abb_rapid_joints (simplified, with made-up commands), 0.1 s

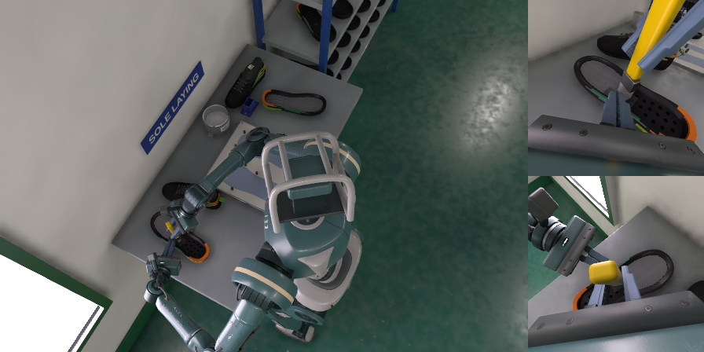R joints 61 6 -77 91 -133 64 20, 466 153 103, 33 53 -79, 87 -49 4, 21. L joints 9 41 -18 95 -80 55 -71, 469 185 34, 36 -83 -44, -92 -39 -2, 3. Torso joints 416. Base. Camera -169 438 1715, 25 -35 -90, -87 -48 -6
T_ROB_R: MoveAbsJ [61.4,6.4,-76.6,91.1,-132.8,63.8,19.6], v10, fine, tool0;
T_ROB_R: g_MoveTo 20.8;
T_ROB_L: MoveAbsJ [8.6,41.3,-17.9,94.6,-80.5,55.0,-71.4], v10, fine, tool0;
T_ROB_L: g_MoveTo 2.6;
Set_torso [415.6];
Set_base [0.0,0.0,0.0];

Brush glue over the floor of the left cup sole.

T_ROB_R: MoveAbsJ [60.1,4.8,-77.9,94.5,-136.2,66.0,24.3], v150, fine, tool0;
T_ROB_R: g_MoveTo 0.0;
T_ROB_L: MoveAbsJ [8.7,41.4,-18.5,94.0,-81.2,55.2,-71.0], v80, fine, tool0;
T_ROB_L: g_MoveTo 6.2;
Set_base [-0.1,-0.2,0.0];
